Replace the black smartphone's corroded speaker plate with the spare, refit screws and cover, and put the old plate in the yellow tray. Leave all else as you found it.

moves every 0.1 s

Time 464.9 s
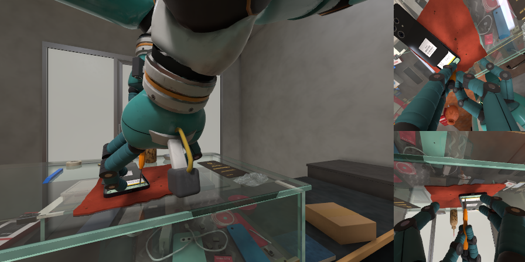C500 R482516301463569562414500449075t500453646i512546646m488545647e558437301 L478502313496600500597504477000t500501642i512487656m488490655e429452258 E478500

L501500503501454500500t500492499i500499500m500503499
L500500504501454500500t500495499m499504499
L499500504500454500500t500499500i500502500m499504499
L499500503500455500500t500501499i500504500m499504499
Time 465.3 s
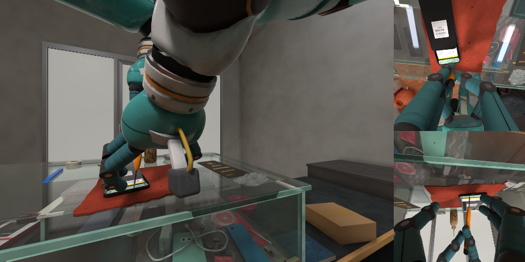C500 R482516301463569562414500449075t500453646i512546646m488545647e558437301 L478502314497600497589504545000t500498643i512484657m488490655e431451258 E478500

L499500503500455501500
L498500503500455501500
L497500502500455500500
L496500501501455500500e498492498
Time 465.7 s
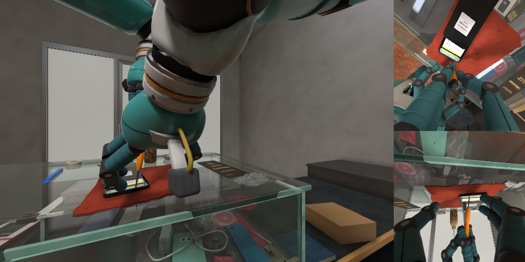C500 R482516301463569562414500449075t500453646i512546646m488545647e558437301 L477502315499600496541504591000t500501642i512486657m488492655e432449258 E478500

L496500501501454501500
L497500501500455500500
L497499500500455500500
L496499500500454500500
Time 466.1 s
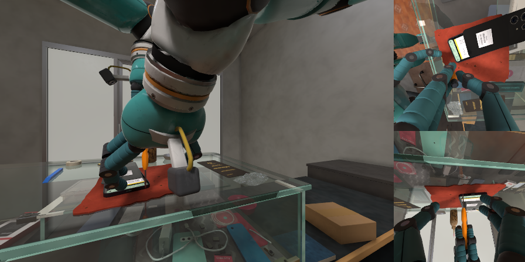C500 R482516301463569562414500449075t500453646i512546646m488545647e558437301 L475501315502600497474504597000t500501642i512486657m488492655e431446256 E478500

L496500499500454500500
L497501498500455500500t500499499
L497500497500455501500
L498500497500454501500
